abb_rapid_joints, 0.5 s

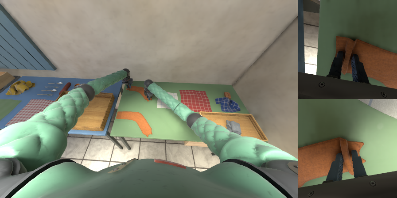R joints 37 11 -50 72 34 -91 103, 810 3 814, 0 0 -100, -88 -48 0, 20. L joints 60 20 -79 43 70 -70 20, 974 237 814, 0 0 -100, -8 -100 0, 20. Torso joints 916. Base. Head 0 52. Camera 141 2 1667, 61 0 -79, 0 -100 0
T_ROB_R: MoveAbsJ [37.1,10.6,-50.3,72.2,33.5,-90.6,103.1], vmax, fine, tool0;
T_ROB_R: g_MoveTo 19.9;
T_ROB_L: MoveAbsJ [60.2,20.1,-78.9,43.4,69.8,-69.9,19.7], vmax, fine, tool0;
T_ROB_L: g_MoveTo 19.8;
Set_torso [915.9];
Set_base [0.0,0.0,0.0];
Set_head [0.0,52.0];

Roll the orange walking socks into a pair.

T_ROB_R: MoveAbsJ [37.8,9.7,-50.3,70.3,33.5,-90.2,102.6], vmax, fine, tool0;
T_ROB_R: g_MoveTo 8.7;
T_ROB_L: MoveAbsJ [60.1,19.5,-78.9,43.4,69.6,-69.9,20.4], vmax, fine, tool0;
T_ROB_L: g_MoveTo 8.1;
